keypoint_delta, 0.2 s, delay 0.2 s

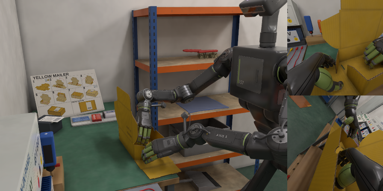R -17 537 1134, -24 97 -7, 17 -3 -98, 47, tips 15 16 125, 21 78 125, 4 78 125, -12 78 122, -28 80 109. L 31 520 961, -32 79 52, 94 20 28, 56, tips 15 -16 126, 20 -86 127, 4 -88 125, -12 -91 122, -28 -92 108. Base. Camera 556, -1 27 96, 100 3 0

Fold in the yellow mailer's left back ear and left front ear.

R499509502503501493502499502t500502500i500500500m500501500r500500500l500500500 L485494534518515481506522469t500507499i501501496m501501500r500506500l500505501 B500500500
